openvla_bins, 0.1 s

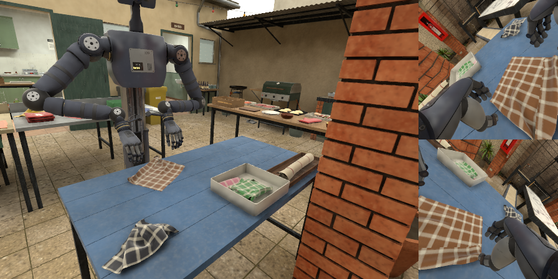R -346 88 994, -1 95 30, 75 21 -63, 40, tips 15 20 124, 21 74 125, 4 74 125, -13 75 122, -28 77 109. L -208 33 1154, -3 95 30, -60 -25 76, 39, tips 15 -20 124, 21 -74 125, 4 -74 125, -13 -75 121, -27 -77 109. Base. Camera 529, 4 -95 -32

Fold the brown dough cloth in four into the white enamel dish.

128 127 128 127 139 131 105 128 128 128 128 128 128 128 128 128 128 128 128 128 128 128 131 129 122 128 138 131 104 128 128 128 128 128 128 128 128 128 128 128 128 128 128 128 128 128 128
